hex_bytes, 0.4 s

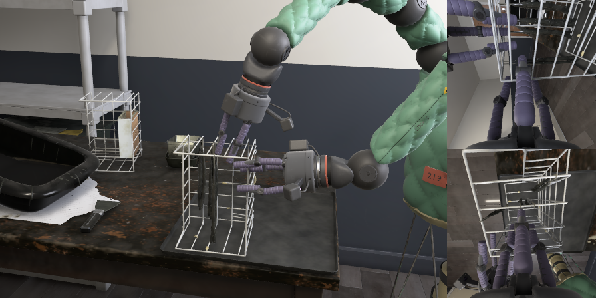R 15 336 965, -33 94 6, -29 -16 94, 28. L 46 358 894, -96 15 25, 25 86 45, 45. Camera 555, 1 32 95, 100 -2 0

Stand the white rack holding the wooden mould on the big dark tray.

8008066BA800800800B9B7F68296567DB7F37E68F1
